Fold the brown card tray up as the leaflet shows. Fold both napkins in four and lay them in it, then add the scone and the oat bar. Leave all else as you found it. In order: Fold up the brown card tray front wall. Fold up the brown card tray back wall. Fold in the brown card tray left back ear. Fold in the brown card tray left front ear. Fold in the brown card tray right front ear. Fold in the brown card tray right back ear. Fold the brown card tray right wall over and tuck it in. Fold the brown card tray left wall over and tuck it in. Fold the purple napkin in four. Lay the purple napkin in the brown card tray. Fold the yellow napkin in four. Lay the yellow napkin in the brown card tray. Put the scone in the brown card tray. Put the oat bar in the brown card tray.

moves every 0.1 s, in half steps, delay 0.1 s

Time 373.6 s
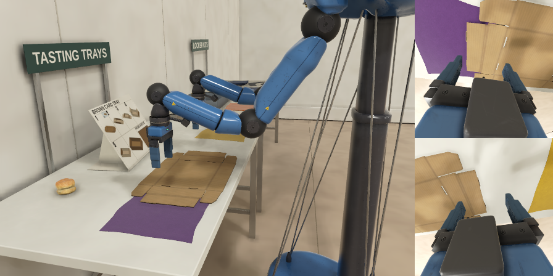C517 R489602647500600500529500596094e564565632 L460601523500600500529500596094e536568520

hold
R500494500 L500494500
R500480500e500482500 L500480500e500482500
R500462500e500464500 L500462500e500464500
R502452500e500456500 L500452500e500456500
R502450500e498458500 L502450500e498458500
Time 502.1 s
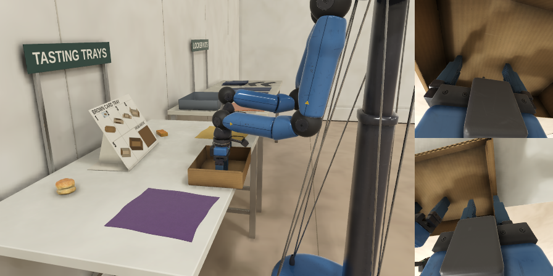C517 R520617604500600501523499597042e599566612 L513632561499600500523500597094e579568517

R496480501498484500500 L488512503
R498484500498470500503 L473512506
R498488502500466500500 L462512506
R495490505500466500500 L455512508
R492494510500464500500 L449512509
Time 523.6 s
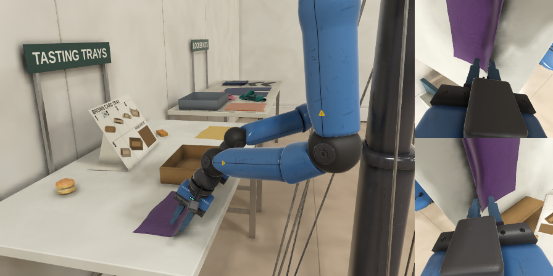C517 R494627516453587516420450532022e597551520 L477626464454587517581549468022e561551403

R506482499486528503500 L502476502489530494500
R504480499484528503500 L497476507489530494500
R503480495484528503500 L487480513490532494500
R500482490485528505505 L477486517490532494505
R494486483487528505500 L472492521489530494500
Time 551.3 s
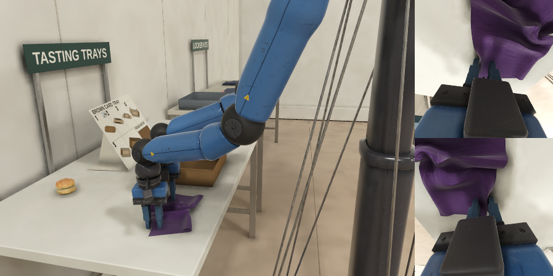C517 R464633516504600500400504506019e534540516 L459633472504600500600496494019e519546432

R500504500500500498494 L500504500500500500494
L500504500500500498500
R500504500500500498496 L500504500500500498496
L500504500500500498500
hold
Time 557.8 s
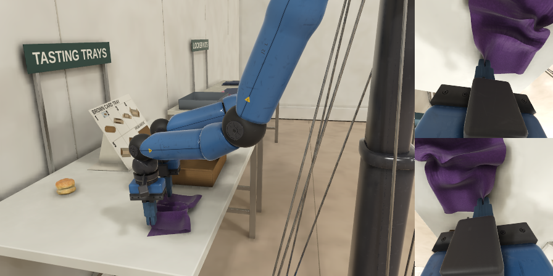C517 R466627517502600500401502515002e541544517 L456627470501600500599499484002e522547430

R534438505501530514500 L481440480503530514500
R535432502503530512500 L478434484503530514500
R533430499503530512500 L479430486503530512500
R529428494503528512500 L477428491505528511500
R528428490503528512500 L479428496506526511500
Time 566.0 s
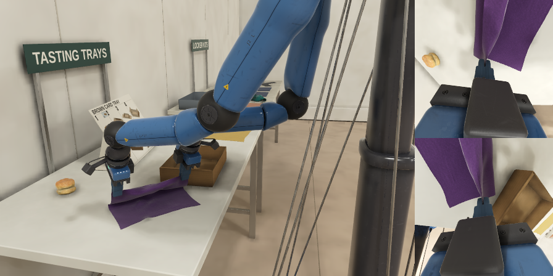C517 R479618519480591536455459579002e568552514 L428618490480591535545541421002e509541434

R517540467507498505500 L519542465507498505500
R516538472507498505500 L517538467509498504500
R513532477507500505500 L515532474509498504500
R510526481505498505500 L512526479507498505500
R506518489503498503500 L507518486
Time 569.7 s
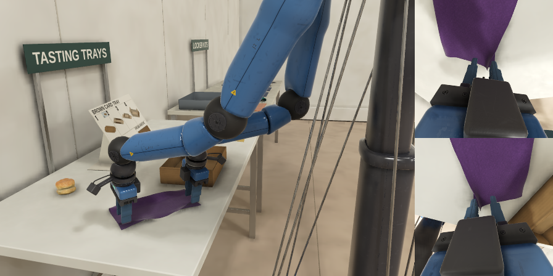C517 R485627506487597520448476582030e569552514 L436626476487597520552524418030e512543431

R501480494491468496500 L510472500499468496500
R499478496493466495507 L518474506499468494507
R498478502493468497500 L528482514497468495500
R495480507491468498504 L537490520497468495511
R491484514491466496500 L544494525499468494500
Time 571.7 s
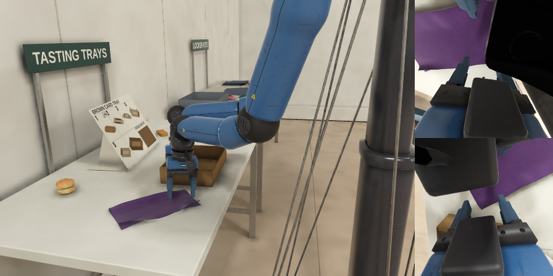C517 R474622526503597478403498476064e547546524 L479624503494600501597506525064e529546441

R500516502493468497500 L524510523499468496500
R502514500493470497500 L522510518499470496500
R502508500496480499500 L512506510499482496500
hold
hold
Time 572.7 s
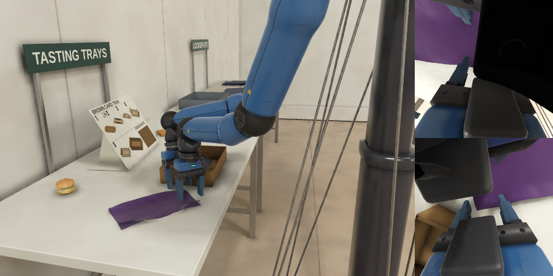C517 R474628526511596474412497453064e540543525 L484628507498600498588503547064e527544445

R498520500 L500520500
R500516500 L500516500
R502512498 L500512500
hold
hold
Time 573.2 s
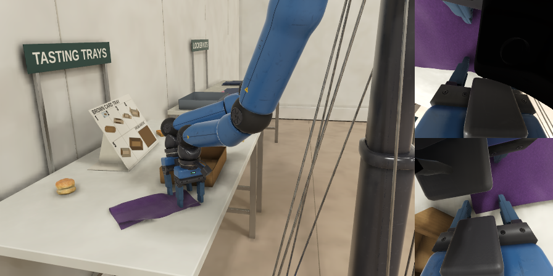C517 R473632526511596474412498453064e538542526 L484633507498600498588503547064e526543447

R500504500
hold
R500504500500500500494 L500504500500500500494
R500504498 L500504498
R498504498500500500488 L498504498500500500488
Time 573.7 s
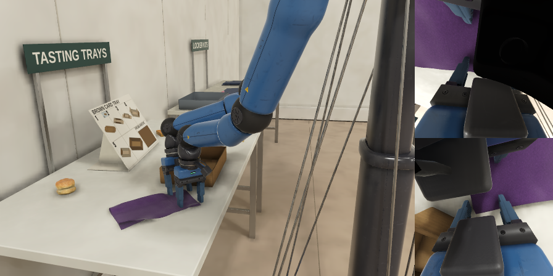C517 R473632526511596475412498453063e537542526 L484633507498600499588503547064e526543447

R498504498 L497504497
R498504498500500500490 L495504497500500500487
R497504497500502500490 L497504497
R500504498500502500497 L497504497500500500490
R500504498
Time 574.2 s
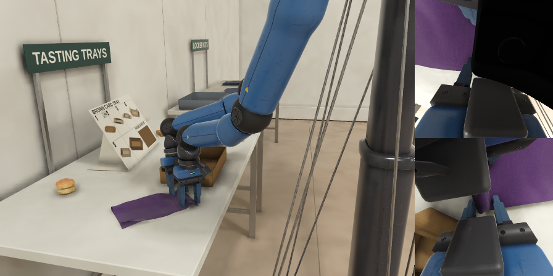C517 R472632526510596475411497454039e537541526 L483633507497600499588503547039e526543447

R500504498500500498492 L498504498500500500497
R497504497 L497504497
R500504498498500500495 L497504497500500500493
R500504498 L495504497
R500504498500500500493 L497504497498500500494
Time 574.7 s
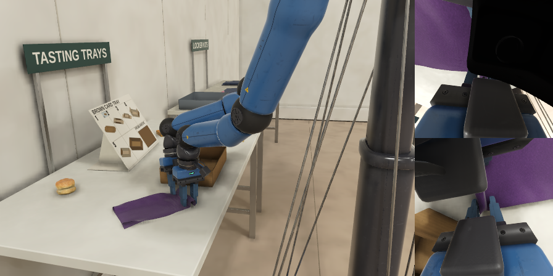C517 R472632525509596474411496454026e537541526 L482633506497600499588504547026e526543447

R498504498 L497504497
R498504498500500500494 L497504497500500500494
R497504497498500500500 L497504497500500500500
R497504497498500500493 L497504497498500502493
R498504498498500502500 L497504495
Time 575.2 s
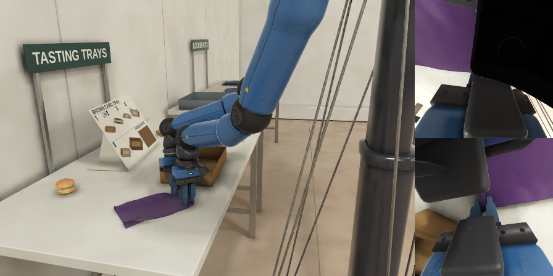C517 R471632525509596473411495454009e536541526 L481633506495600498588505547009e526543447

R498504498 L497504495498500500495
R497504497 L497504495
L497506497
R498506498 L497506497
hold
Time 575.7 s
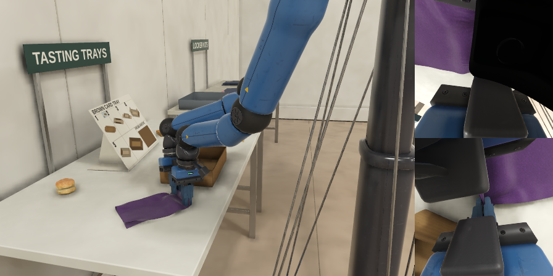C517 R470632525508596473411494454007e536541526 L481633506495600497588506547003e525543447

hold
R498498498 L497498497
R495488497 L495490495
R491476496500502500495 L490476494
R490466494500504500500 L488464490500504500500
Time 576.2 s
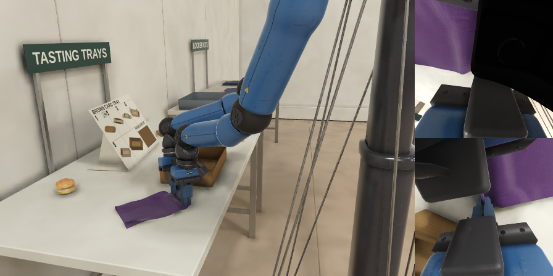C517 R469630524508596473411494454006e537541525 L479631505495600497588506547003e526544445

R490456494499510504500 L485456489498510502500
R490452494497516507500 L481452488497514505500
R495468497 L488470490497510505500
hold
hold
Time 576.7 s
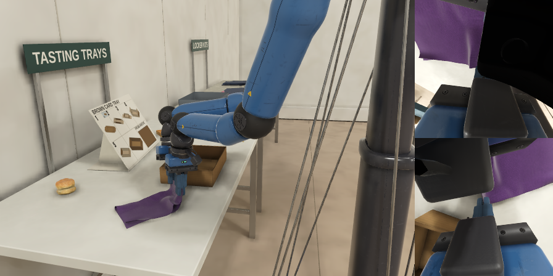C517 R468620523503596471408491462003e541544524 L476621503492600497592509539003e527545442

hold
hold
hold
L502498500
hold
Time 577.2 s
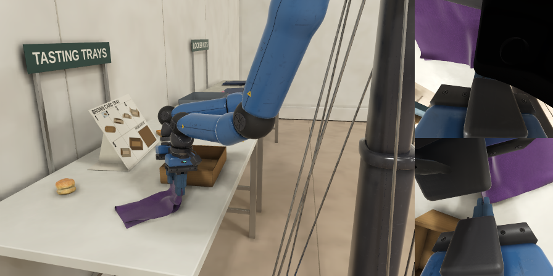C517 R467621523503596471408491462003e541544525 L476622503492600496592509539003e527545442

hold
R491470496499508504500 L486470493497508505500
R484440491496516509500 L474440485496516509500
R485426489496520511500 L469426482496518511500
R485424487497520513500 L469424482495518513500
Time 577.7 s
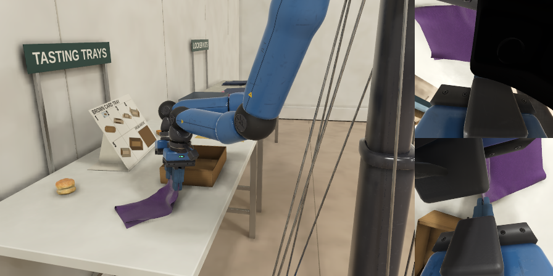C517 R465612522496595469406486469003e546546524 L472613501487599496594514532003e528546440

R480420486497518513500 L469422482495518513500
R481420488496518511500 L467422483496518511500
R481420488496518511500 L466422483496518511500
R479422486499518513500 L466422483497518513500
R480424486499520513500 L467424483497518513500
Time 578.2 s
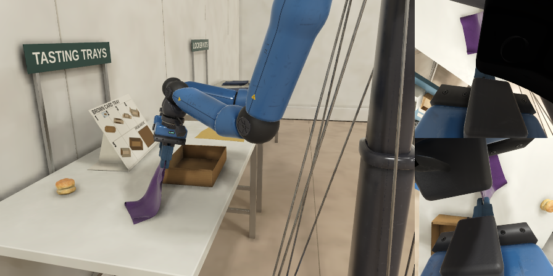C517 R460591518480593469404475487003e550547522 L463591497475597497596526515003e528547438

R482422485499520513500 L469424482497518513500
R483424487499518513500 L470426484499518513500
R483428487501518512500 L470430486499518513500
R485434489501518512500 L471434488499518513500
R485438489501520512500 L471438490499518513500
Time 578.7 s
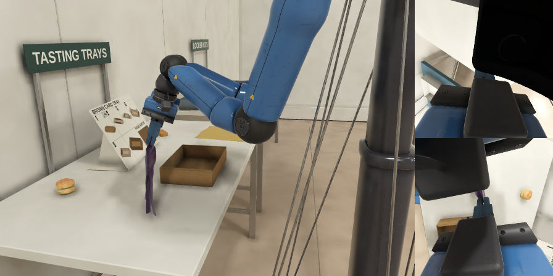C517 R455570514464589473407463503003e550548520 L454571492463593501593537498003e526547438

R488444490501520512500 L473446490501518512500
R492450490501518512500 L477452491501518512500
R494458491503518512500 L480458492501518512500
R496468493503518512500 L482466494503516512500
R499482496502512508500 L491482496502510508500
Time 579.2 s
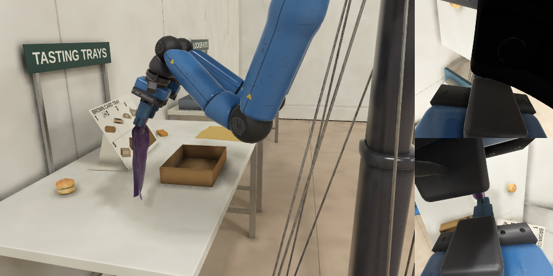C517 R452557511450585482414453519003e551548518 L448557490454588509586547483003e524546437

R500494500
hold
hold
hold
L500500500
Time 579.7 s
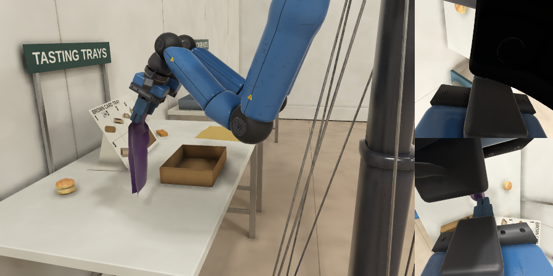C517 R452555511447583484416451521003e551548518 L447556490452587511585549480003e525546436

hold
hold
hold
hold
hold
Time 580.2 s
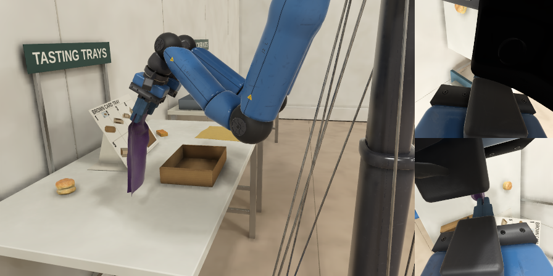C517 R452555511447583484416451521003e551548518 L447556490452587511585549480003e524546436

hold
hold
B500498500
B500492500
B501483500
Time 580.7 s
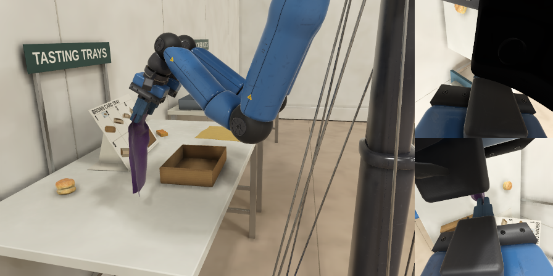C517 R452555511447584484415451521003e552548519 L447556490452587511585549481003e525546438

B502473500
B502464500
B502456500
B502451500
B503447500
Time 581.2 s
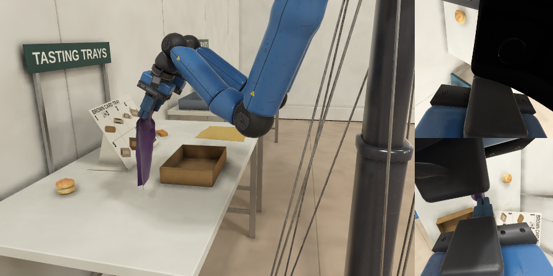C517 R457555529447584484415451521003e557548539 L451556509452587511585549480003e530546458

B503444500
B503443500
B502444500
B502446500
B502449500
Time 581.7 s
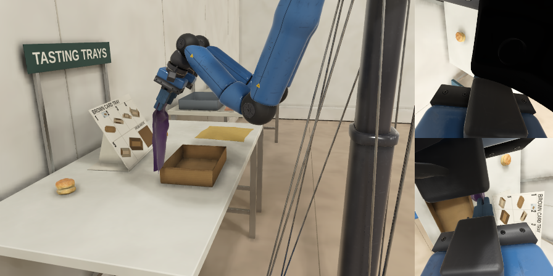C517 R464555560447584484415451521003e564548569 L459556539452587511585549480003e538546488

B503455500
B502463500
B501471500
B501480500
B501489500
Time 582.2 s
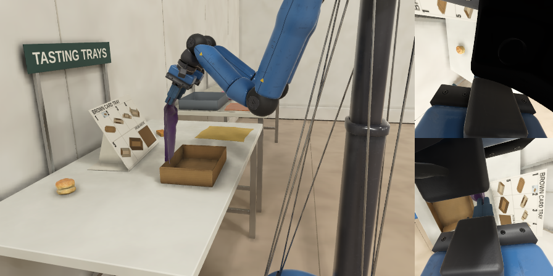C517 R470555581447583483416451522003e569548588 L465556560452587511585549480003e542546507

hold
hold
hold
hold
hold
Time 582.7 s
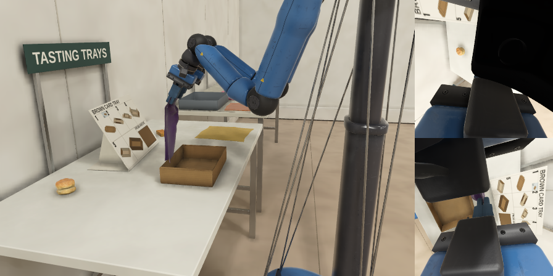C517 R470555581447584484415451521003e569548589 L465556560452587511585549481003e542546507

hold
hold
hold
hold
R509506496500510498500 L502506498500510498500
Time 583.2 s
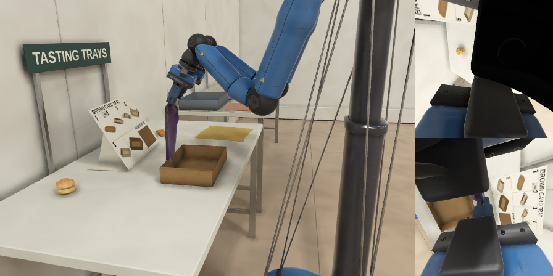C517 R470555582447583484416451521003e569548589 L465556561452587511585549480003e542546507

R518514496499520496500 L504514501499520496500
R522528497499524494500 L506528501499522494500
R521542495498522492500 L506542499496522493500
R514550497496516493500 L502550500496518493500
R503552497496512493500 L498552500496512493500
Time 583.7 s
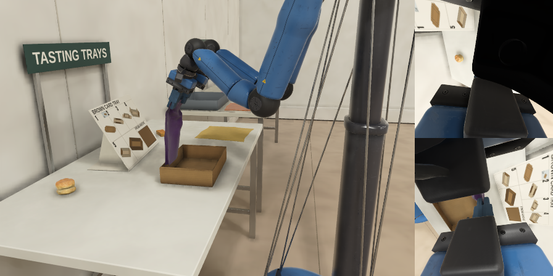C517 R475563581450586491418456536003e575550587 L466564561459590517583544465003e544548504

R502548500498506492500 L498548500496506493500
R504540499499502494500 L502540500
R512532499497498497500 L512532497499498496500
R524528497497496497500 L525528494497496497500
R533526493497494495500 L539528489497494495500
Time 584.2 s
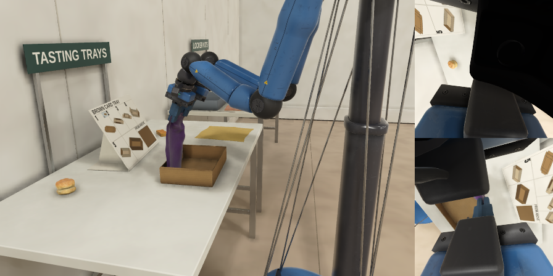C517 R476575580454588490417461540003e579551587 L467575561465592516584539462003e546549502

R539528491496492493500 L546528488496492493500
R543534491498490490500 L550532487496488491500
R543538491498488490500 L552538486496486491500
R543540491496486491500 L552542486498488492500
R543544491496486493500 L552544486498488490500
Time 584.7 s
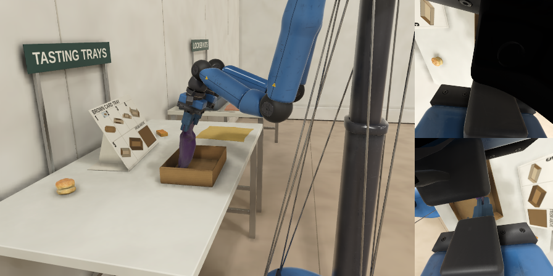C517 R487584578462591484411469532003e587552588 L480585558470595510590532470003e554551497

R545546490498488492500 L552546486498488490500
R545550490498492490500 L553550488496490491500
R541550491498494492500 L546552488496494493500
R537550492499494494500 L541550489499496494500
R533546493 L535544492501498496500
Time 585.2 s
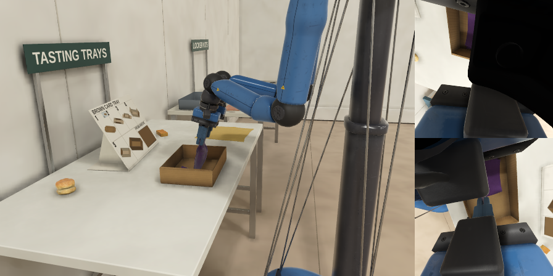C517 R499597575471593479406476524003e596553588 L494598554477597505594524477003e561552491

R527538494499500496500 L529538494499498496500
R520528496 L520528496
R512518497 L511518495500500498500
L503508497
hold
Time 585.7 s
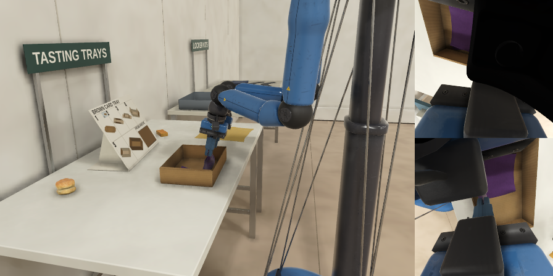C517 R505606574473594478405478524003e601553588 L500607553479598505595522478003e563553489

L500500500
hold
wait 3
R504510499500500498500 L503510497500500498500
R507522496499500496500 L507520496499500496500
R505524497499500496500 L505522497499500496500
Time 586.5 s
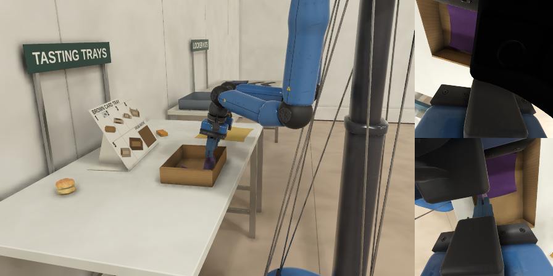C517 R505607573474594477405479524003e600553588 L500608553480598504595521478003e563553488

R500518500499500494500 L500520500499500494500
R487510505498500492500 L486512503498500492500
R473506508498500492500 L473506506498500492500
R461508511498500492500 L463508508498500492500
R457514511498500490500 L459514509498500490500
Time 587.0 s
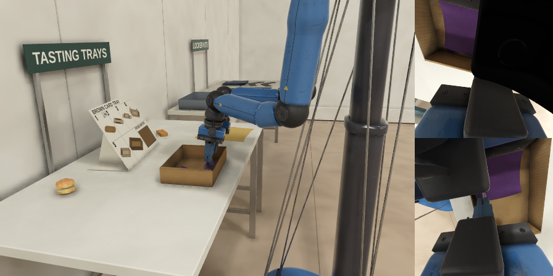C517 R502611574480595476404485524003e592552588 L497612553486599503596515478003e558552493

R455520510498500490500 L457520509498500490500
R455526510500500492500 L455526510498500492500
R457530511500502492500 L457530509498500492500
R457534511498502492500 L459534509498500492500
R461536511498500492500 L461536509498500492500
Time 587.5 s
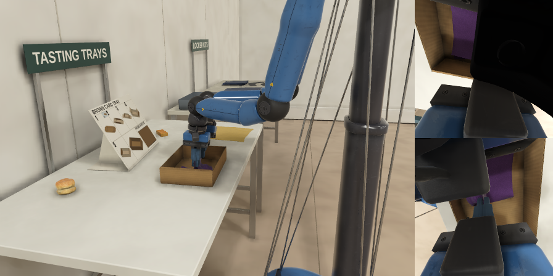C517 R489619577488596474403494524003e574549589 L485620556495600501597506478003e545548503

R465534510498500492500 L463534508498500492500
R469530507498500492500 L469530507499500494500
R475526506499500494500 L475526506499500494500
R481520506501500496500 L482520504
R487516505 L488514503499500496500
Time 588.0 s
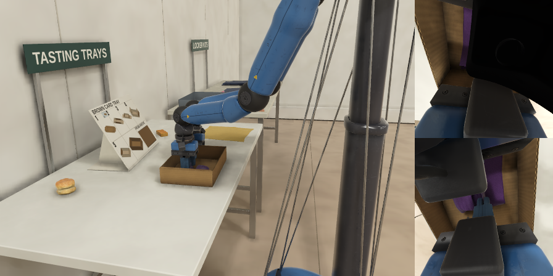C517 R481627579495596473403502524003e558543590 L476628558501600500597499478003e533542511

R494510501500500498500 L494508499
hold
hold
hold
hold
R500500500500500502519 L500498498498500502519
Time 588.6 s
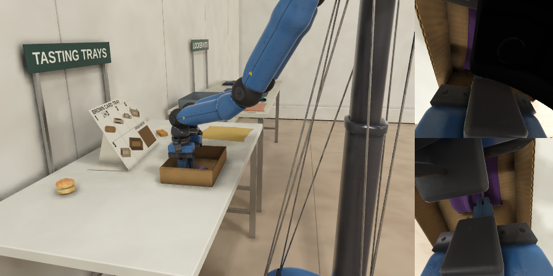C517 R479629579496596472403503524003e555542590 L475630559503600500597498478003e531541513

R498496500501500504529 L500494498499500504529
R496494501 L496494499
R492494502 L492494502
R484490503 L485490505
R480484504 L480484504
